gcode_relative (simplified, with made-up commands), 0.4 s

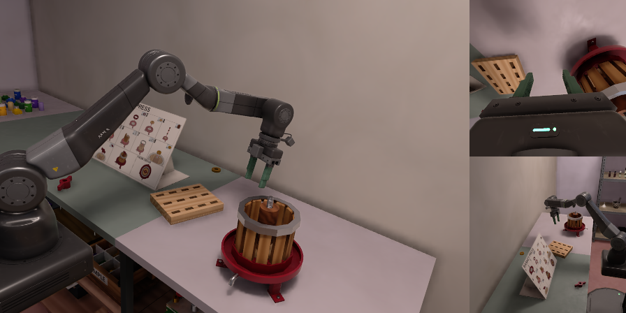R 620 -320 173, -23 7 -97, -31 -95 0, 60. Base. Camera -235 -815 643, 76 52 -38, 60 -79 11

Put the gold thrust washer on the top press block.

G91 G1 X36.3 Y43.2 Z-15.4 A1.4 B4.5 C-16.0 S60.3
